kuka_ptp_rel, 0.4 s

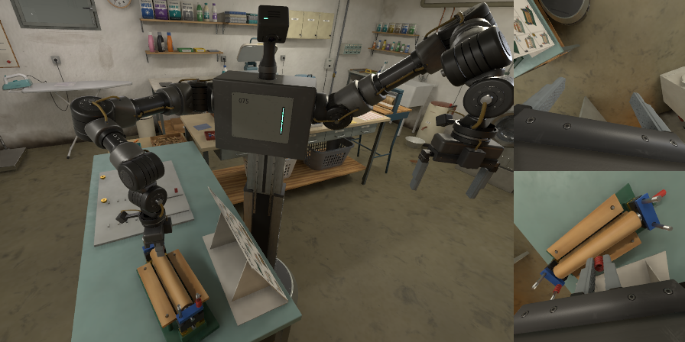R joints 93 29 -110 100 -71 -1 43, 513 -221 1046, -1 0 -100, -89 -46 0, 15. L joints -16 136 18 105 -71 40 126, 427 485 1357, 0 0 -100, 0 100 0, 110. Torso joints 917. Base. Camera 978 153 1668, -84 -16 -52, -21 98 5

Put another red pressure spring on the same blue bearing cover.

R: PTP_REL {A1 -0.50, A2 -16.85, A3 -1.34, A4 -24.28, A5 1.00, A6 8.55, A7 -20.34}
R: GRIP(6.7)
L: PTP_REL {A1 0.04, A2 0.05, A3 0.09, A4 0.13, A5 -0.01, A6 0.01, A7 0.16}
